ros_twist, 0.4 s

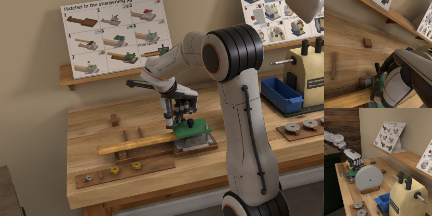R 274 -519 77, 0 1 -100, -34 -94 0, 7, tips 24 45 155, 25 83 157, 9 64 90, -14 60 80, -31 59 73. Base. Camera 142 664 743, 13 -88 -45, -99 -10 -10

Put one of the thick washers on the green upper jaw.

twist: {linear: {x: 0.045, y: 0.034, z: 0.090}, angular: {x: 0.00, y: 0.00, z: -0.01}}
gripper: {position: 0.015}
thumb: {thumb_x: 0.000, thumb_y: -0.019, thumb_z: 0.001}
index: {index_x: -0.003, index_y: 0.027, index_z: 0.000}
middle: {middle_x: 0.000, middle_y: -0.003, middle_z: 0.013}
ring: {ring_x: 0.001, ring_y: -0.006, ring_z: 0.011}
little: {little_x: -0.002, little_y: -0.004, little_z: 0.008}
cmd_vel: {linear: {x: 0.000, y: 0.000}, angular: {z: 0.000}}
